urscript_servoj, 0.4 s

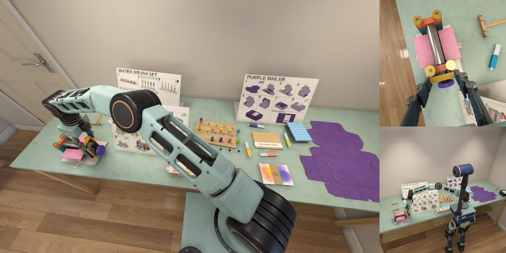R joints -55 68 31 47 -28 55 -12, 305 695 146, 2 26 -97, 100 -2 1, 59. Torso joints 427. Base. Head 6 53. Camera -6 143 754, 60 6 -80, 11 -99 0
servoj([-0.9578, 1.1948, 0.5353, 0.8235, -0.4837, 0.9650, -0.2106])
rq_move(146)
set_torso([0.427])
set_base([0.000, 0.000, 0.0000])
set_head([0.1060, 0.9263])

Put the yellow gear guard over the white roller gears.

servoj([-0.9579, 1.2068, 0.5316, 0.8246, -0.4856, 0.9518, -0.2113])
rq_move(164)
